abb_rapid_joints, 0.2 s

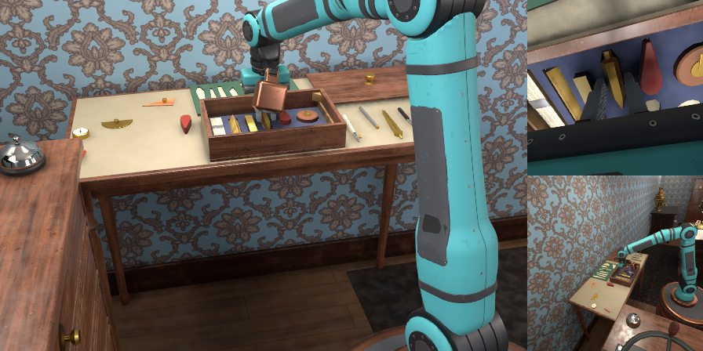R joints 1 11 104 0 64 -161, 738 -8 33, 0 0 -100, -34 -94 0, 25. Camera -411 651 688, 74 -42 -53, -50 -87 -2
MoveAbsJ [0.7,11.2,104.2,0.0,64.5,-161.1], vmax, fine, tool0;
g_MoveTo 25.4;

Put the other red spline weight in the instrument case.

MoveAbsJ [-0.3,10.9,101.3,0.0,67.7,-160.1], vmax, fine, tool0;
